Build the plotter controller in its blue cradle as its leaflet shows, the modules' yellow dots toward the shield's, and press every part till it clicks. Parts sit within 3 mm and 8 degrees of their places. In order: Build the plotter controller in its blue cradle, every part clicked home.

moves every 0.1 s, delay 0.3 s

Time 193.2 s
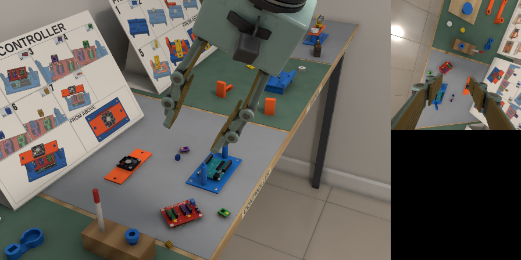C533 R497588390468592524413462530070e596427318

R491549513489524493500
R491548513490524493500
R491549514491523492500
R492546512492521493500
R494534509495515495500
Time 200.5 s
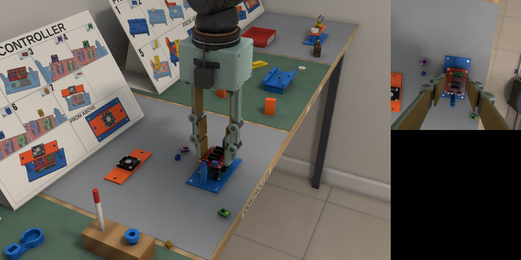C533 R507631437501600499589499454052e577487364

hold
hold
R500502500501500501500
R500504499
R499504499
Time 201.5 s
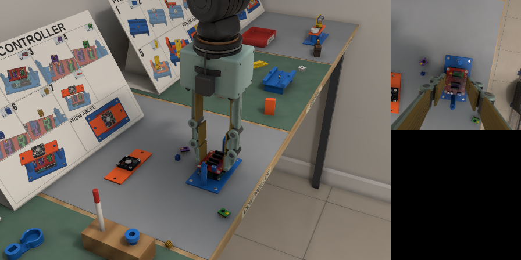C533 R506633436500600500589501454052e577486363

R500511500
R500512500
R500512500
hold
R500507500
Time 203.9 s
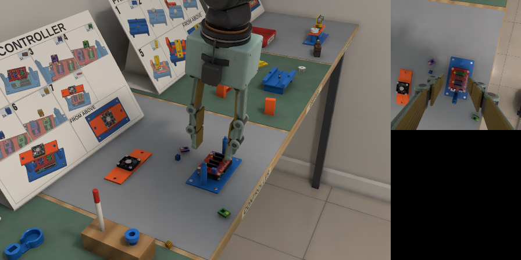C533 R506624437491599510591513459063e581473359

R479505525506475494500
R478516525500477489500
R482521520495483488500
R487521515493488489500
R490521511492491491500
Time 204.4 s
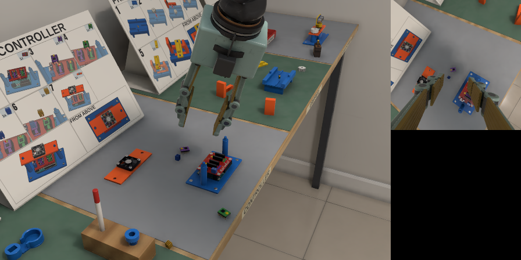C533 R498617446477594524597525498063e584468357

R492521509493493492500
R494518508494494493500
R494518507495495494500
R496516505495496495500
R498510502497498497500
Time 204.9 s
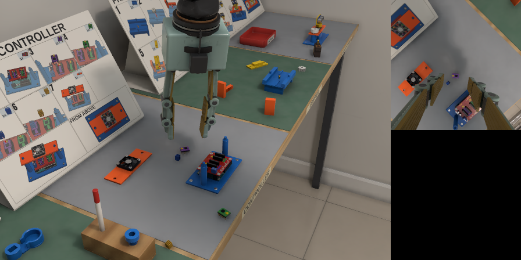C533 R491626453492599507598506519063e574500368

R499507501
hold
hold
hold
hold
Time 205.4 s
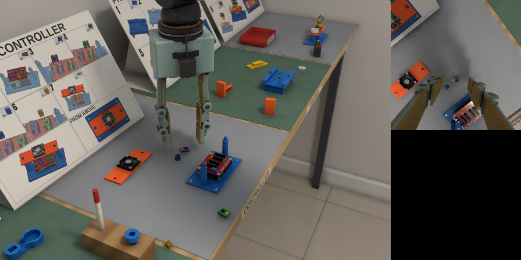C533 R489633456500600500597500525063e569524372

R500505499500500500469
R500509499
R500510499500501500500
R500508500
R500506500
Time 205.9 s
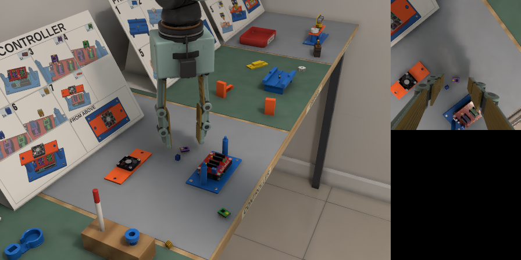C533 R489633456500600500597500525063e569524372

R500505500
hold
R500500500
hold
hold
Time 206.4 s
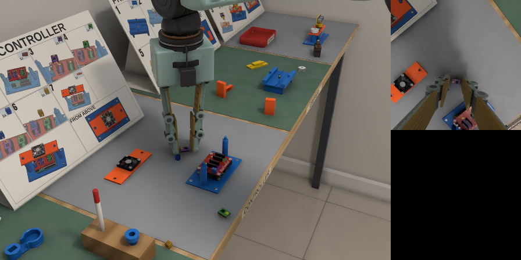C533 R489638455500600500597500524032e569526372

R500500500500500500468
hold
hold
hold
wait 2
R500498500
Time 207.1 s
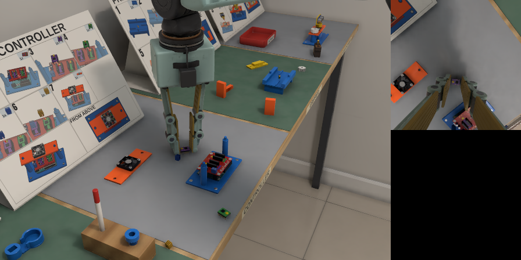C533 R490638455500600500597500524022e569526372

R500495499501501501500
R502490498503502503500
R504485496505503505500
R505481494506504507500
R506479493506505507500
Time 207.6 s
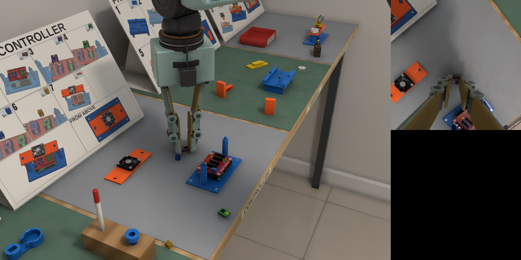C533 R489637455500600500597500523020e569524372

R507477491507507508500
R508476490508508509500
R511476486508510511500
R513478483507513512500
R517483479503518511500
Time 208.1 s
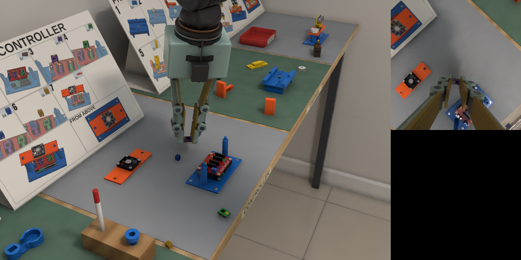C533 R492628452488599512598510515020e575493366

R520492474496523507500
R519504474489524502500
R514512480485520495500
R510515487483515489500
R506518492483511487500
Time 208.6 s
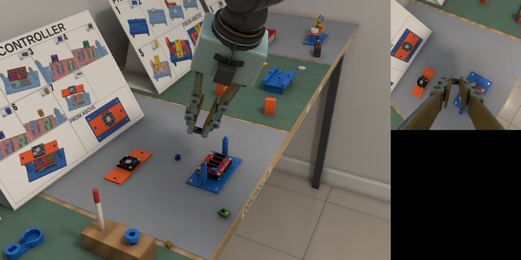C533 R500619443474593527595530489020e585464355

R504516494485509488500
R502514496489507491500
R501511497493504493500
R501507499496501496500
hold
